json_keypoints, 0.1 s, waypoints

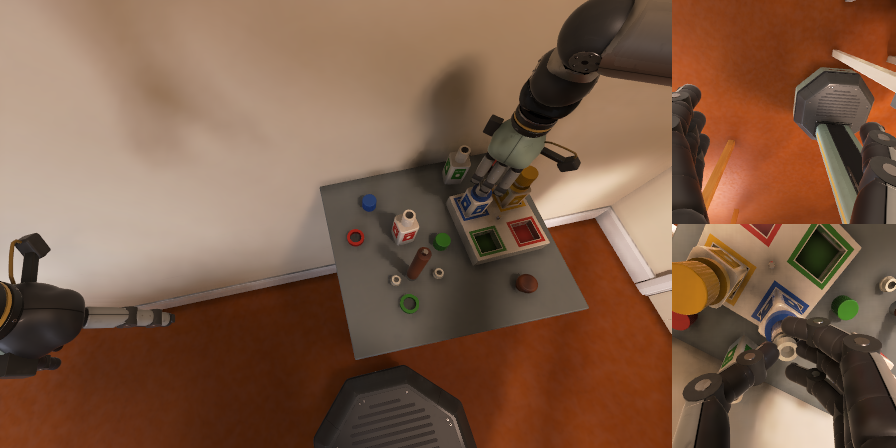R 569 -278 149, -5 6 -100, -66 75 8, 12, tips 0 -13 143, 23 7 144, 0 17 147, -23 7 144. L 411 380 278, 0 0 -100, 0 -100 0, 126, tips 0 76 145, 23 -74 147, 0 -74 147, -23 -74 147. Base. Camera 295 65 707, 41 -4 -91, -22 -97 -6
{"right": {"points": [574.8, -285.0, 268.2, 579.2, -289.9, 147.3, 558.0, -265.5, 149.9], "thumb": [0.0, -13.1, 143.5], "index": [23.0, 7.4, 144.1], "middle": [0.0, 17.0, 147.0], "ring": [-23.0, 6.9, 144.2]}, "left": {"points": [411.0, 380.1, 397.7, 410.8, 306.9, 277.8, 410.8, 453.0, 277.7], "thumb": [0.0, 75.7, 144.9], "index": [23.0, -74.1, 146.5], "middle": [0.0, -74.1, 146.5], "ring": [-23.0, -74.1, 146.5]}, "base": [0.0, 0.0, 0.000]}

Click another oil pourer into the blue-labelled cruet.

{"right": {"points": [573.5, -282.8, 264.2, 575.6, -285.2, 143.8, 561.5, -269.1, 145.1], "thumb": [0.0, -4.0, 139.8], "index": [23.0, 7.6, 144.0], "middle": [0.0, 2.8, 141.7], "ring": [-23.0, 7.1, 144.1]}, "left": {"points": [411.3, 380.8, 397.3, 411.2, 307.6, 277.3, 411.2, 453.7, 277.2]}, "base": [0.0, -0.1, 0.000]}
